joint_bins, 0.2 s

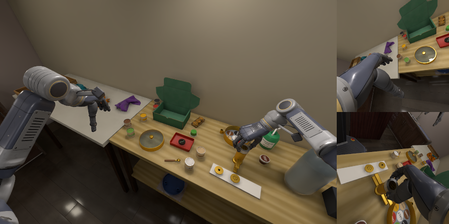R joints 42 78 -83 39 114 -92 -102, 558 -306 842, 1 0 -100, -15 99 0, 40, tips 15 20 124, 24 75 125, 6 75 124, -10 41 64, -21 39 58. L joints 58 71 -51 101 57 -97 23, 517 307 1016, 0 0 -100, -100 0 0, 96, tips 15 12 123, 21 -106 124, 4 -106 125, -13 -107 122, -28 -104 102. Torso joints 515. Base. Camera 120 7 1387, 77 7 -63, 9 -100 0

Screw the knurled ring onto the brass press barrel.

162 120 126 180 120 178 205 63 129 133 125 127 125 126 128 124 127 128 128 127 128 128 127 128 128 128 128 128 128 128 255 128 128 128 128 128 128 128 128 128 128 128 128 128 128 128 128 128 128 128
